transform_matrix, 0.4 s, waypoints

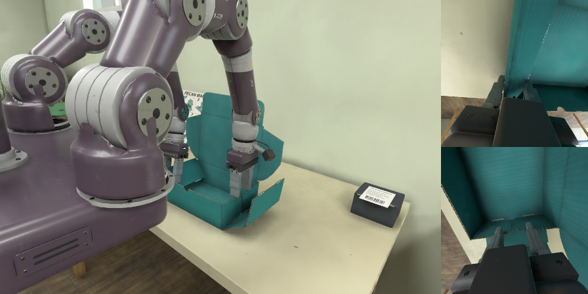R 462 -92 90, 1 -1 -100, 100 10 1, 49. L 397 153 57, -20 -12 -97, 5 -99 11, 43. Base. Camera -113 -510 451, 71 63 -32, 67 -74 5
right matrix: -0.097 0.995 0.010 0.462 0.995 0.097 -0.006 -0.092 -0.007 0.010 -1.000 0.090; gripper: 0.049
left matrix: 0.978 0.052 -0.204 0.397 0.028 -0.992 -0.120 0.153 -0.209 0.112 -0.972 0.057; gripper: 0.043
base: 0.000 0.000 0.000

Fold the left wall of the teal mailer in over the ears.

right matrix: -0.098 0.995 0.003 0.463 0.995 0.098 -0.002 -0.093 -0.002 0.003 -1.000 0.080; gripper: 0.050
left matrix: 0.932 0.055 -0.358 0.400 0.053 -0.998 -0.016 0.163 -0.359 -0.004 -0.933 0.031; gripper: 0.032
base: 0.000 0.000 -0.001
